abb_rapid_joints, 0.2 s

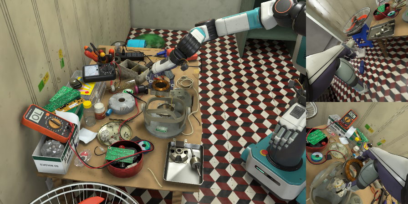R joints 54 54 -36 105 31 -98 72, 593 -380 218, 0 0 -100, 69 -72 0, 73, tips 15 0 123, 24 88 123, 7 87 123, -8 29 65, -17 31 57. L joints 15 -1 -21 144 -13 -113 12, 412 93 188, -2 0 -100, -100 0 2, 93, tips 15 10 122, 21 -103 119, 4 -105 123, -13 -106 119, -28 -102 98. Torso joints 225. Camera 1244 385 976, -48 -60 -64, -78 62 0
T_ROB_R: MoveAbsJ [53.8,54.4,-36.2,105.0,30.5,-98.4,72.2], vmax, fine, tool0;
T_ROB_R: g_MoveTo 72.6;
T_ROB_R: Set_thumb [15.5,0.1,123.5];
T_ROB_R: Set_index [24.2,88.1,122.7];
T_ROB_R: Set_middle [6.9,87.4,123.1];
T_ROB_R: Set_ring [-8.2,28.7,64.5];
T_ROB_R: Set_little [-16.9,30.7,56.6];
T_ROB_L: MoveAbsJ [15.3,-1.0,-20.9,144.0,-12.7,-113.5,12.4], vmax, fine, tool0;
T_ROB_L: g_MoveTo 93.1;
T_ROB_L: Set_thumb [15.0,9.7,122.0];
T_ROB_L: Set_index [21.3,-103.4,119.1];
T_ROB_L: Set_middle [4.0,-104.9,122.9];
T_ROB_L: Set_ring [-12.6,-105.6,119.4];
T_ROB_L: Set_little [-28.4,-101.5,98.4];
Set_torso [224.9];

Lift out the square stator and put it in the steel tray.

T_ROB_R: MoveAbsJ [55.5,54.2,-35.6,105.4,31.4,-100.4,71.4], vmax, fine, tool0;
T_ROB_R: g_MoveTo 57.4;
T_ROB_R: Set_thumb [19.9,54.2,108.5];
T_ROB_R: Set_index [21.0,56.1,119.7];
T_ROB_R: Set_middle [6.7,59.2,116.9];
T_ROB_R: Set_ring [-8.6,28.9,62.7];
T_ROB_R: Set_little [-16.2,30.7,57.4];
